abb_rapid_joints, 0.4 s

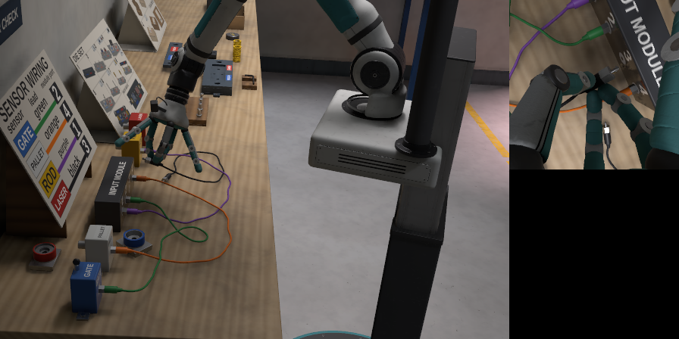R joints 0 36 114 58 37 12, 565 132 124, 12 51 -85, 50 -77 -39, 8, tips 0 -12 145, 103 -34 137, 7 10 146, -7 10 146, -106 -35 135. Torso joints 790. Base. Camera -67 1551 902, 23 -86 -46, -96 -29 7
MoveAbsJ [-0.4,35.8,114.4,58.1,36.6,11.9], vmax, fine, tool0;
g_MoveTo 8.1;
Set_thumb [0.0,-11.6,145.3];
Set_index [103.4,-33.8,137.4];
Set_middle [7.0,10.0,145.9];
Set_ring [-7.1,10.1,146.0];
Set_little [-105.8,-34.6,135.4];
Set_torso [789.6];
Set_base [0.0,0.0,0.0];

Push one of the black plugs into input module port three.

MoveAbsJ [-2.0,44.7,115.1,90.0,31.7,-10.8], vmax, fine, tool0;
g_MoveTo 0.0;
Set_thumb [0.0,0.9,137.8];
Set_index [105.3,-33.7,136.0];
Set_middle [-0.1,-2.6,137.3];
Set_ring [0.4,-3.4,136.5];
Set_little [-101.3,-32.5,138.6];
